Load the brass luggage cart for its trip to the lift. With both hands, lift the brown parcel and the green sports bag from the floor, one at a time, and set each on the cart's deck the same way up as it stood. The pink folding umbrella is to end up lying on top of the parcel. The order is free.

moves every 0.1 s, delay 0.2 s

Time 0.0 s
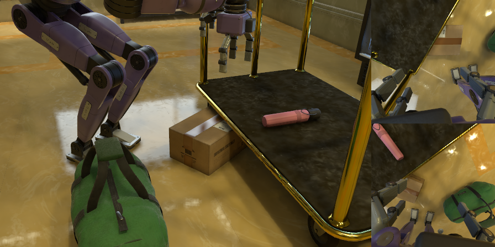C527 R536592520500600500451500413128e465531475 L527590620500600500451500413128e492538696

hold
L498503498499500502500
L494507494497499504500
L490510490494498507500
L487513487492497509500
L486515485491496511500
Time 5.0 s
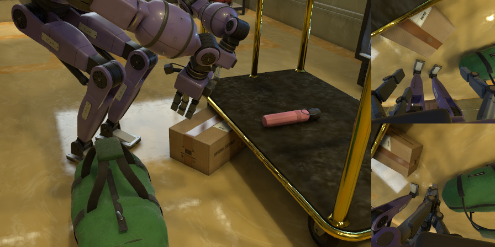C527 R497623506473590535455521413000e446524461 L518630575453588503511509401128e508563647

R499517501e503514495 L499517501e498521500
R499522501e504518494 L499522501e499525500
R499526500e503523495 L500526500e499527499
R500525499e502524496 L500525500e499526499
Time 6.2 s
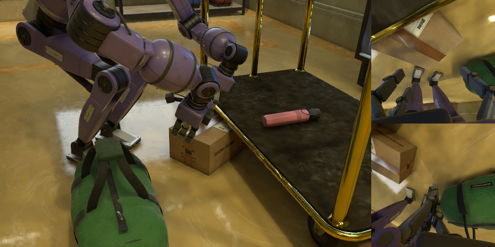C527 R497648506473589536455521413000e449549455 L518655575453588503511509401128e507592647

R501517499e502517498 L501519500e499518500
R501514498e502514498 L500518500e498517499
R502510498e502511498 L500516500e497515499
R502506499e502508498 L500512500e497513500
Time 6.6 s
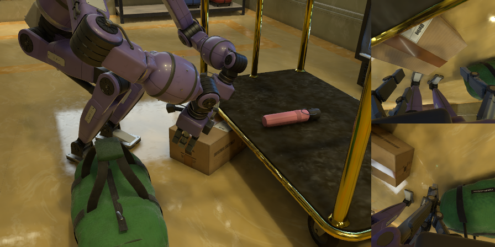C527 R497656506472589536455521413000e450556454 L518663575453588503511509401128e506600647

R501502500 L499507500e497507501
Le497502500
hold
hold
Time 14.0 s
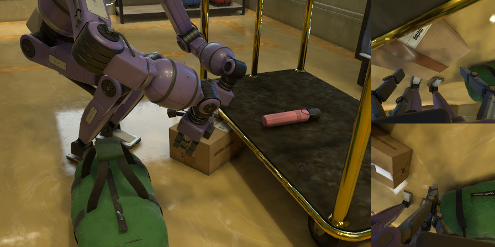C527 R498658505473589536455521413000e450558454 L518668575453588503511509401128e505604646

L502524501500501502500
L501524501500500501500
L500519500
L500514500
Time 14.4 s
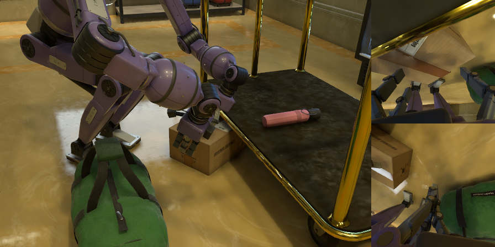C527 R498658505473589536455521413000e450558454 L519676576450587503509509401128e506605643

L501511500
L500514499
L496515492500498500500
L491515483500496500500
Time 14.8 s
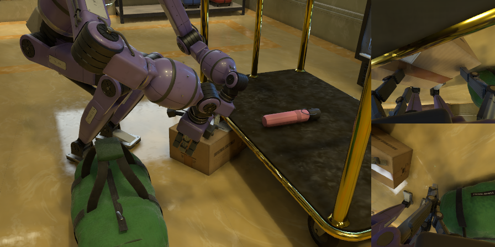C527 R498658505473589536455521413000e450558454 L519679576450587504509510401128e505605642

L483514472498493501500
L474513464497491503500
L470513467497491503500
L466513465496491503500
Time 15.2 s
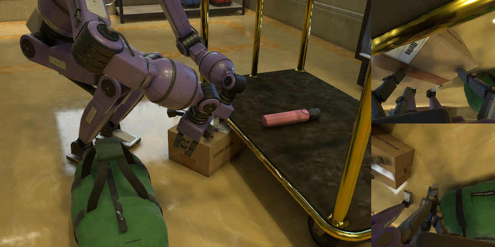C527 R498658505473589536455521413000e450558454 L516680568453588503515512402128e503608636

L463513466496490503500
L461513467496490503500
L460513470496491503500
L459512472497492503500
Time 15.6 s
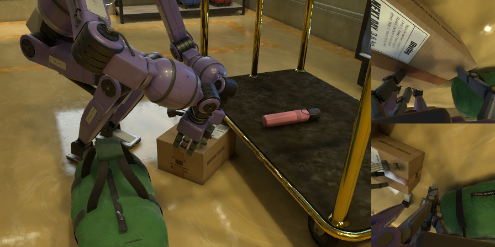C527 R498658505473589536455521413000e450558454 L505680553453588497528511405128e495611629

L461512476497492504500
L465512480497493504500e478505496
L472512486497495503500e483503498
L476511490497496503500e484502500
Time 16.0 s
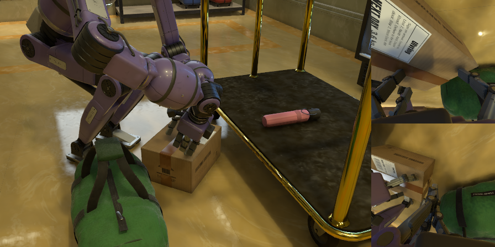C527 R498658505473589536455521413000e450558454 L491680542453588491539511408128e486614624

L482505496
L491500501
L495499502
hold
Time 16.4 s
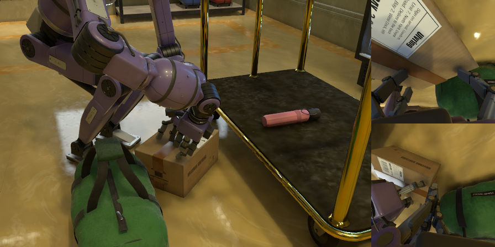C527 R498658505473589536455521413000e450558454 L485680538453588487542509410126e482614623

hold
hold
hold
hold
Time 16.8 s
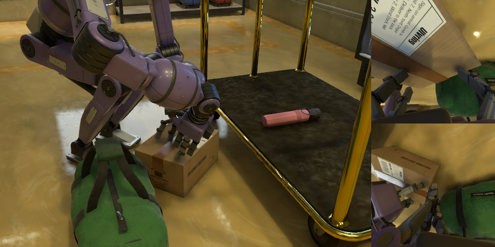C527 R498658505473589536455521413000e450558454 L484680538452587486542509410126e482614624

hold
hold
hold
hold
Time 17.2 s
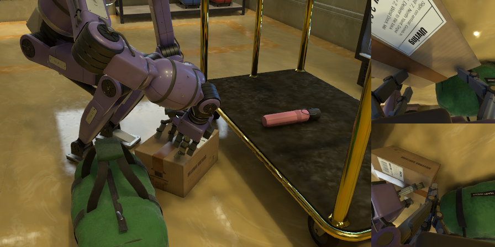C527 R498658505473589536455521413000e450558454 L484680538452587486543509410127e482614624

hold
hold
hold
hold
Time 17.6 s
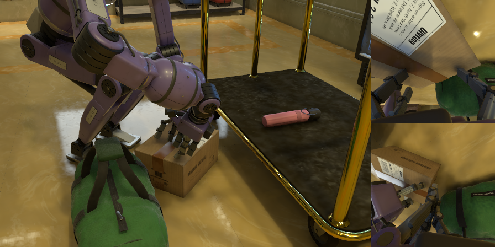C527 R498658505473589536455521413000e450558454 L484680538452587486543509410127e482614624

hold
hold
hold
hold
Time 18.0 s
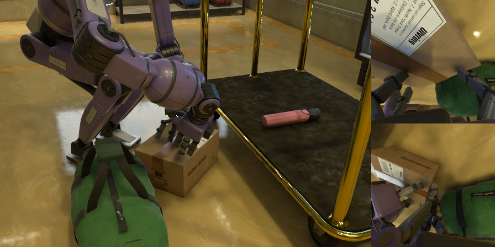C527 R498658505473589536455521413000e450558454 L484680538452587486543509410127e482614624

hold
hold
hold
hold
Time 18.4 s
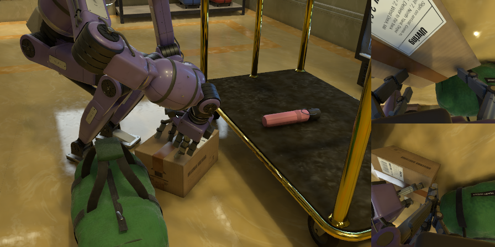C527 R498658505473589536455521413000e450558454 L484680538452587486543509410127e482614624

hold
hold
hold
hold
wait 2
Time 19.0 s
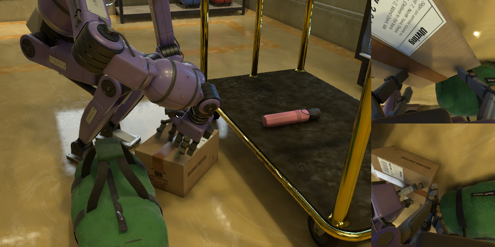C527 R498658505473589536455521413000e450558454 L484680538452587486543509410127e482614624

hold
hold
hold
hold
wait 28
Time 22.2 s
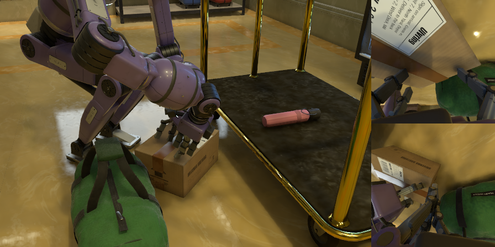C527 R498658505473589536455521413000e450558454 L484680538452587486543509410127e482614624

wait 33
R497500499 L502491503500499500500
R493501497501501500500e497495497 L507482506499498499500
R488502497502501500500e494495496 L518478514498498499500
R486502499502502500500e492494495 L528479523498498499500
R487503502502502500500e493495496 L526485524499498500500
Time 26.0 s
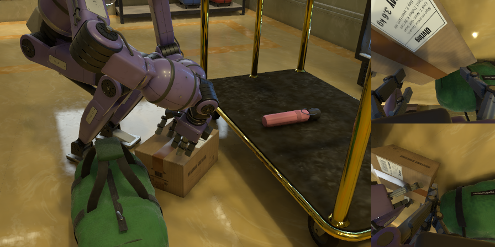C527 R495658504473589537454522414000e448556452 L488673541454587484545507411128e483614628

L513494513
R499501500
L500500500500500500500
hold
